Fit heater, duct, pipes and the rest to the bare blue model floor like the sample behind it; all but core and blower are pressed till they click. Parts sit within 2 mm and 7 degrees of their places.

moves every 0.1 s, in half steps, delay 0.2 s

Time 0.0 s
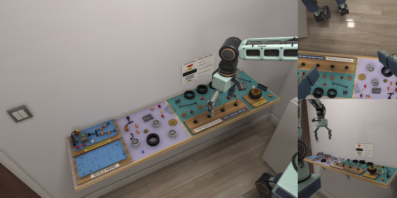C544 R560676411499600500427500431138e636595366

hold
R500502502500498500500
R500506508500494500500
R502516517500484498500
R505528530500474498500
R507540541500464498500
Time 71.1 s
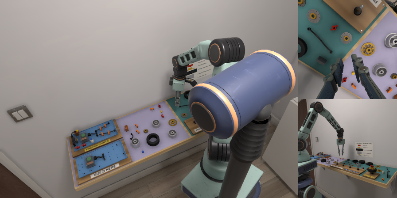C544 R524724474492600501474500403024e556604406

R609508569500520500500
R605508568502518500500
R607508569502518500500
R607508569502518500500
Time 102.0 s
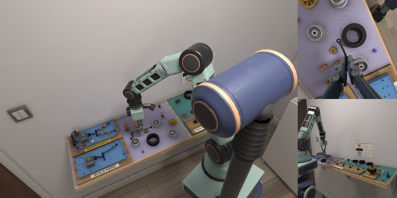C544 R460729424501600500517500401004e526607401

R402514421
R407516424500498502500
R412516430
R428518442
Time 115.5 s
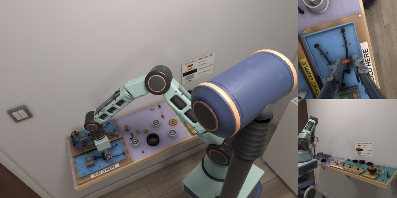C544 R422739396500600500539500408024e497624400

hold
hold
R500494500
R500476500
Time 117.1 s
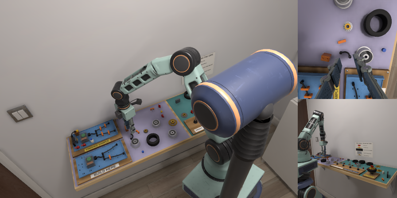C544 R452731434500600500567500426033e524615413

hold
R500500500
hold
R501506502500500500503
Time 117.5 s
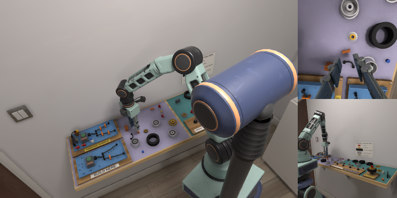C544 R454733437500600500568500427033e524615414

R506518508500502500500
R510532511e500514518
R508542508
R505544505
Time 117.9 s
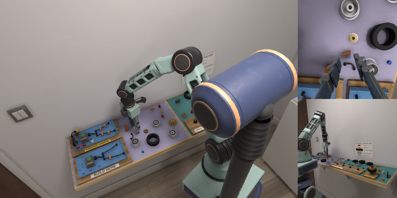C544 R455737438500600500567500426036e524617416

R503536503
R500524500
R500510500
R500504500
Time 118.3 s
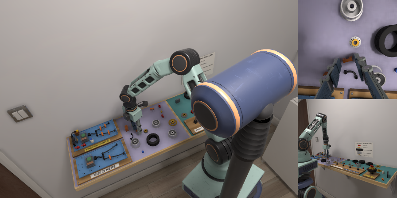C544 R456744439500600500567500426036e522620419

hold
hold
R500500500500500500476
hold
hold
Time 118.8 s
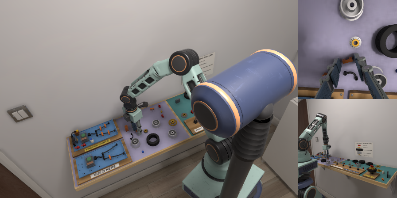C544 R456745439500600500567500426035e522620419

hold
hold
hold
R500490500
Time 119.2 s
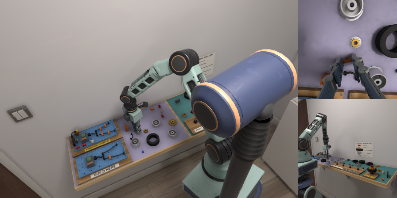C544 R456745439500600500567500426024e522620419

R500468500
R498444500
R495418495
R479416483500504500500
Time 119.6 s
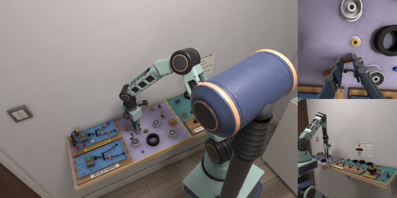C544 R456738439500600500567500426024e524617417

R449444457500512500500
R421480434500518498500
R409502425500522498500
R409510423500526500500
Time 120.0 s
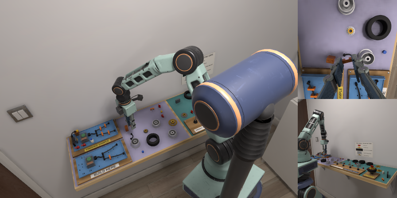C544 R446726431500600500562500421024e521614411

R413516426500526502500
R416520429500524502500
R427524437500520502500
R438526448501514502500
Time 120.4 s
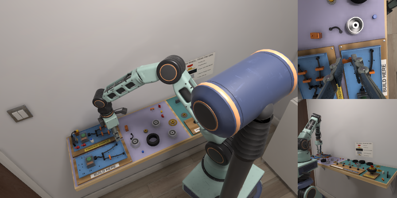C544 R427729414501600500546499411024e505620406

R460528468501508502500
R478524482
R493512494
hold
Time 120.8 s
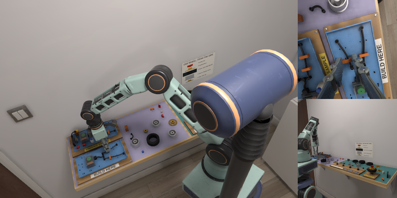C544 R418735406501600500539500408024e496626403

hold
hold
R500504500e500506508
R500510500
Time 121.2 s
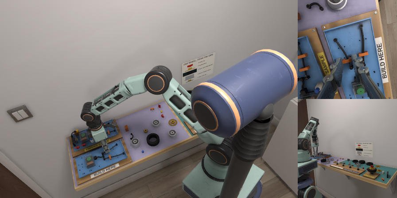C544 R418735406500600500539500408024e496626403

R500512500
R500510500
R500508500
R500508500
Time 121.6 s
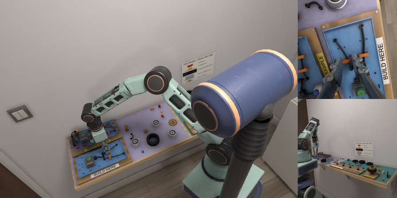C544 R417737406500600500539500408024e496627404

R500508500
R500508500
R502504499
R504502499
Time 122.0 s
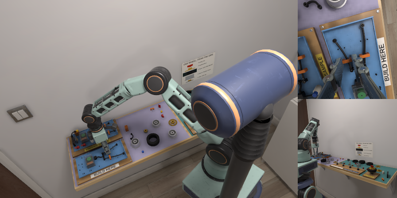C544 R418739406500600500539500408024e495628404

R501500502
R499500506
R495500503
R497502497500500500500
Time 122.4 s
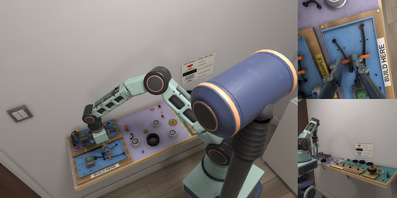C544 R418739406500600500539500408024e495628404

R499504498
R502508499
R504512501
R502518500499500498500
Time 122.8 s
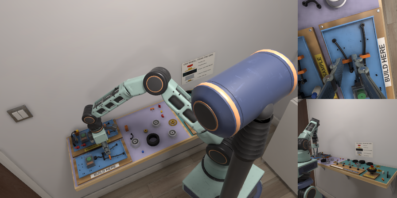C544 R417739406500600500539500408024e495628404

hold
hold
R502512500
R500508500500500500500
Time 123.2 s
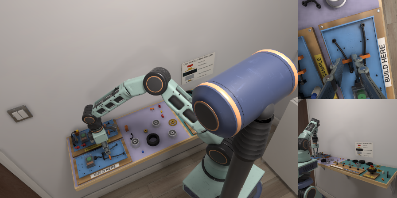C544 R417740406500600500539500408024e495629404

R500506500
hold
hold
R500500500
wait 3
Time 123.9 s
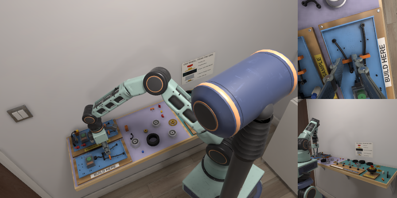C544 R417740406500600500539500408024e495628404

R500500500500500500510
R500500500500500500509
hold
hold
R500492500
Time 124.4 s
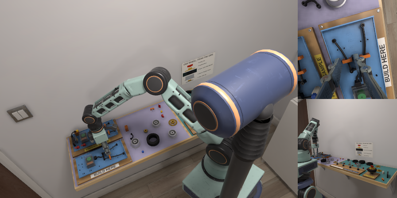C544 R417740406500600500539500408033e495628404

R501472502
R514458518500506500500
R541460551500524502500
R565470581500542502500
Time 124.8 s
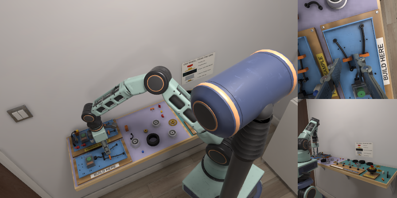C544 R418735407500600500538500407033e498626404

R576480594499556504500
R578488597499566504500
R576492594501572506500
R574494594501574504500
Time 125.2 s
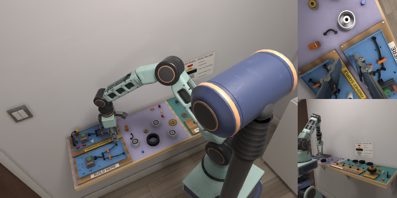C544 R434730426497600500499500400033e510617407

R571496589503574505500
R571500589503574505500
R573500590503576503500
R573500591505574503500
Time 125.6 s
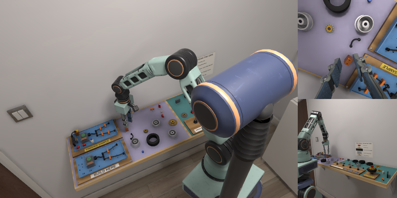C544 R450729447493600504446499416033e519612407

R574502596506574501500
R578506597506570501500
R574510594506562501500e513508522
R568512584506548501500
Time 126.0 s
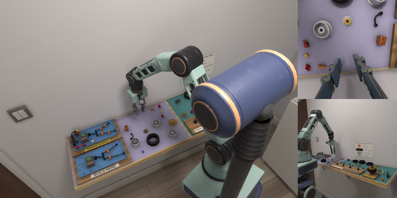C544 R466729467495599510410500457033e523612409

R553516564504530501500
R532514538502514499500
R513508515500504498500
hold
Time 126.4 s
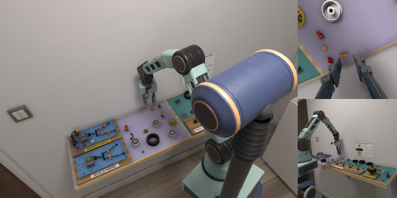C544 R477732481497599513402500482033e525615414

R500500500
hold
R500506500500500500503
R500518500
R502534500500502500500
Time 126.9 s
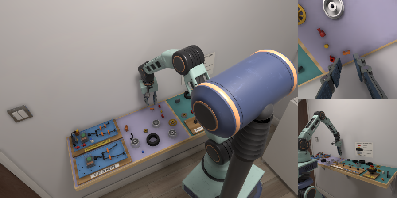C544 R478733482498599513402500482033e524615414

R502544500
R502544500
R500536500
R500524498
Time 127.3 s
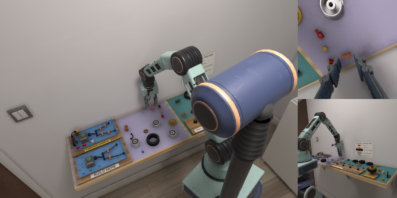C544 R478740482498599513402500483036e522618417

hold
R500502500
hold
hold
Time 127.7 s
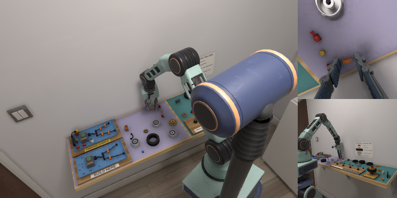C544 R478745482498599513402500483036e521620418

R500500500500500500476
hold
hold
hold
hold
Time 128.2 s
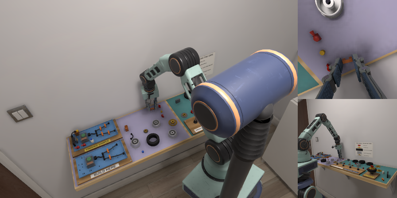C544 R478745482498599513402500483024e521620418

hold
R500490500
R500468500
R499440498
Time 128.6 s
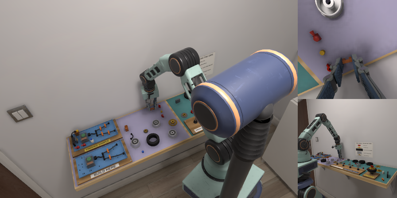C544 R478744482498599513402500483024e522619418

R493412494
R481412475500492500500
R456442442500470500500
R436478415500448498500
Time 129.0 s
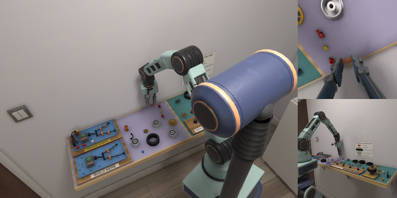C544 R477730481497599514402500482024e525613411

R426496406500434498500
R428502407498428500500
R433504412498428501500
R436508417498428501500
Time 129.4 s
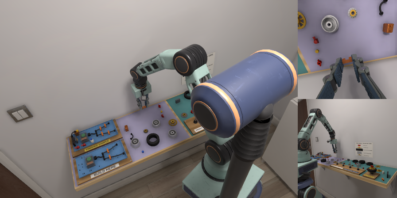C544 R463725463493599512417501444024e525609404

R438508417498426500500
R439510420498426500500e492510515
R438510417498426501500
R436512417498428501500
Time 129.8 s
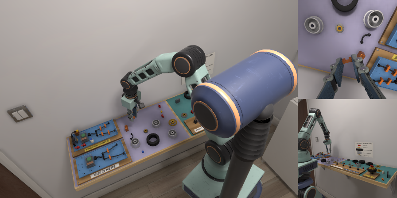C544 R449726444488599506459501409024e523610405

R431516409500426502500
R431518411500432500500
R436518417500444500500
R446522432500458500500
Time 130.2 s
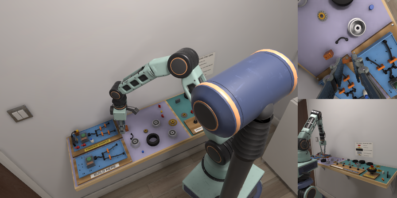C544 R435729425487599499513500401024e516615408

R464524452500476502500
R480520473498490501500
R492510490
hold
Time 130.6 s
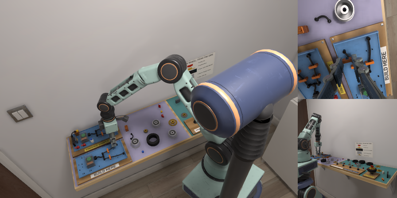C544 R425734412488599495539500408024e508619408

hold
R502506500
R500510502
R500510502
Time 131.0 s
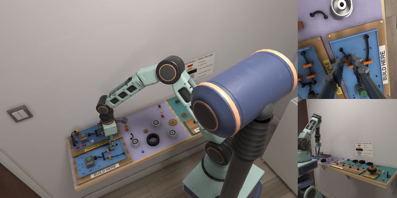C544 R424735411487599494539500408024e508620408

R500508500
R500508500
R500510500
R500508500
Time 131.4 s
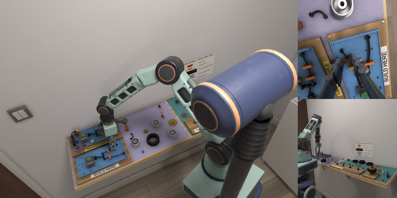C544 R424737411488599494539500408024e507621409

R500506500
R502504499
R504502499
R501500502
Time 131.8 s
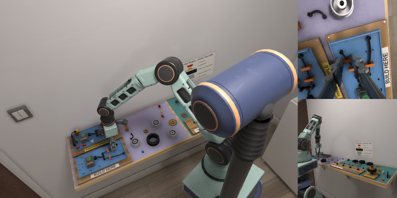C544 R424738411488599494539500408024e507621409

R499500506500498500500
R497500503
R497502497
R499504498
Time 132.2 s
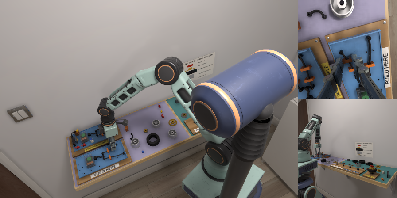C544 R424739411487599494540499408024e507621409

R502508499
R502512500500500500500
R502516500499500498500
hold
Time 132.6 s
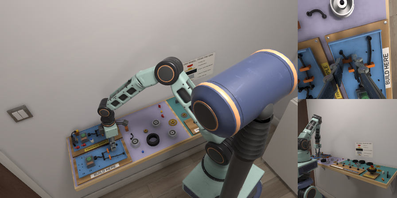C544 R424739411487599495540500408024e507621409

hold
R502510500
R500506500
hold
R500506500500500500500
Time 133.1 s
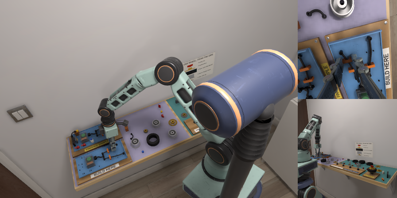C544 R424739411487599495540500408024e506622409

hold
hold
R500500500500500500500
hold
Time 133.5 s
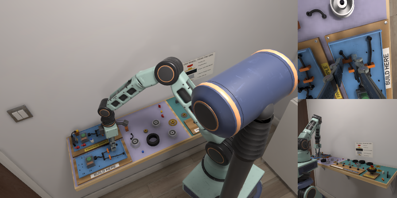C544 R424739411487599495540500408024e507621409

hold
hold
R500500500500500500510
R500500500500500500508
hold
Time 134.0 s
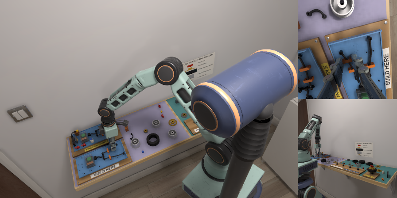C544 R424739411487599495540500408025e507621409

hold
hold
R500482500
R503460503
R538452513499504498500
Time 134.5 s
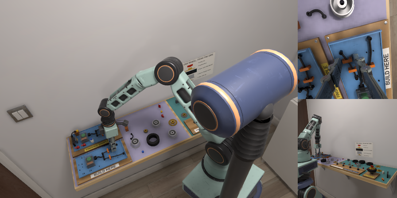C544 R425739411487599495540500408032e507621409

R580458527499508498500
R608466538500514500500
R616472540500520500500
R614478538499524498500
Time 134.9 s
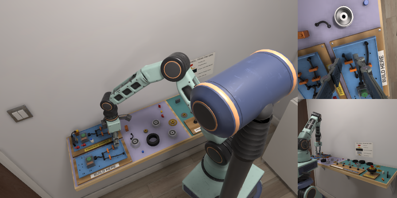C544 R436730415487599495536500407032e521611406

R616478538499528496500
R616480538501528496500
R616480540501530496500
R616482540499532496500
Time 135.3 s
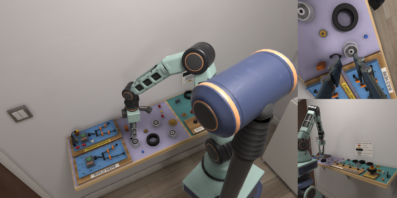C544 R461724424487599498517500402032e537601396

R616484540499534496500
R618484541499536496500
R616484538499536496500
R616486540499536496500
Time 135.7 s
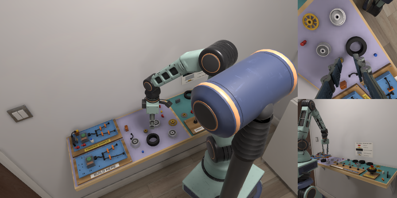C544 R486720433488599501493500400032e547596384

R616486540499538496500
R616486540499538496500
R616488540499540496500
R618490541499540496500
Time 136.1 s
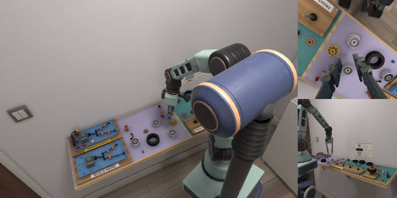C544 R512717442490599503466499406032e550595376

R616490540499540496500
R615490542499540496500
R615490542499540496500
R615492542499540496500
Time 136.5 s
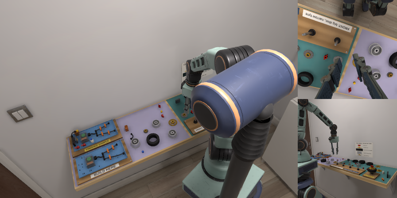C544 R538715451493600504439499421032e553595377

R618492541499542496500
R618494541499542496500
R615496542499540498500e535512541
R615496542499538498500e541516545
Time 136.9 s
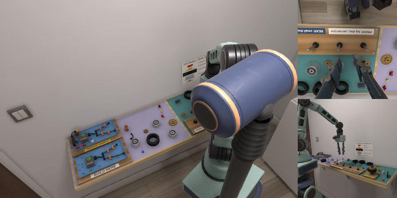C544 R563713460496600505417499444032e558596384

R619496543499538498500
R616498540499538498500
R614502540499538498500
R617502543499538498500
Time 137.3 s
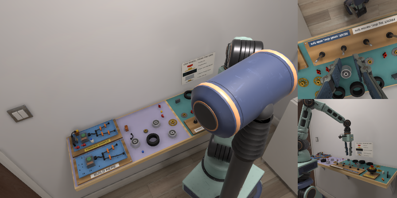C544 R589712469498600504405499470032e567600394

R617504543499536498500
R618508541499534498500
R616510540499532498500
R616512540500532498500
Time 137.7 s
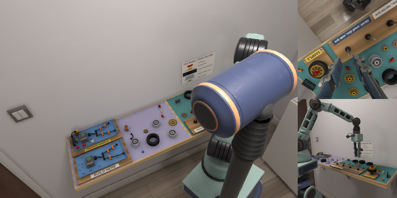C544 R615712478499600502400499497032e578609407

R616518540500530498500
R616524540500528498500
R613532542500526500500
R606544538500524500500
